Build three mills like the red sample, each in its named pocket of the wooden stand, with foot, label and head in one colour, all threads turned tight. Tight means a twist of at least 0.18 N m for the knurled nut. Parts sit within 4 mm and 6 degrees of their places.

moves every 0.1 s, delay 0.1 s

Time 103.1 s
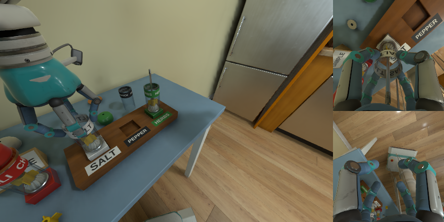C542 R588499305500600500459499409049t500469623i532500623m500531623r468500623e640441255 L453543289500600500574500567043t500527623i528500623m500471623r472500623e388460271 E487542

L500498500t500504500i504500500m500496500r496500500
L500492500t500512500i512500500m500488500r488500500e501492500
L500483500501499500500t500511500m500490500r490500500
L500471499r492500500
L500461499500498500500
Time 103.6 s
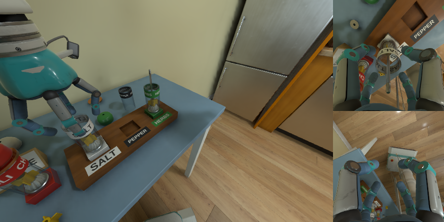C542 R588500305500600499459499409049t500469623i532500623m500531623r468500623e640441255 L453539289500600500574500568066t500540623i539500623m500460623r461500623e388457271 E487542

L498454499
L495454497500498500500
L481463493500497500500
L467476488500497500500
L457490485500497500500
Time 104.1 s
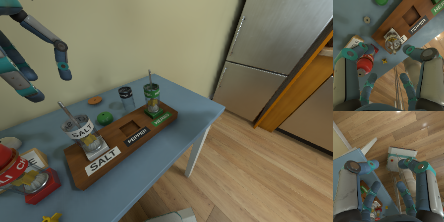C542 R588500305500600499459499409049t500469623i532500623m500531623r468500623e639441255 L449519288500600500571500570069t500541623i541500623m500459623r459500623e383445264 E487542

L452501484e467497459
L450507483499498500500
L451510482499497500500
L452512481500497501500
L453513479500497501500
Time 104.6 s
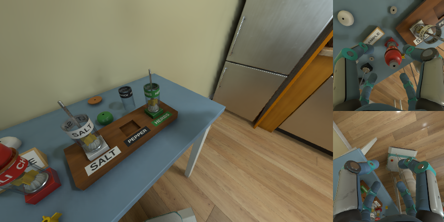C542 R587499305500600499459499409049t500469623i532500623m500531623r468500623e640441255 L421520279501600500567500574069t500541623i542500623m500459623r459500623e365444241 E487542

L455513477500497501500
L456513474500497500500
L457512472500498500500
L459512469500498500500
L461513467500497501500
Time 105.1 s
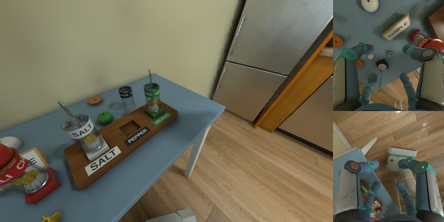C542 R588499305500600499459499409049t500469623i532500623m500531623r468500623e640441255 L397527266500600500564500577069t500541623i542500623m500459623r459500623e357446215 E487542

L462513465500497501500
L464513463499497500500
L466513462500497500500
L468517462500497500500
L470521464
